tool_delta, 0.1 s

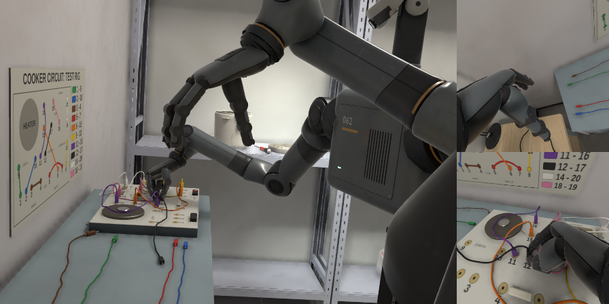R -197 416 1446, 10 83 -54, -99 12 1, 0, tips 15 35 123, 24 54 124, 6 45 63, -14 43 56. L -19 96 664, 0 100 0, 93 0 36, 96, tips 17 13 122, 29 -106 123, 6 -107 125, -18 -107 121. Base. Camera 468, 1 17 99, 100 -8 0

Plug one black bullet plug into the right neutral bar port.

R499499501501500500500t505526489i498475486m500500500r500500500 L501499500500500500500 B500500500
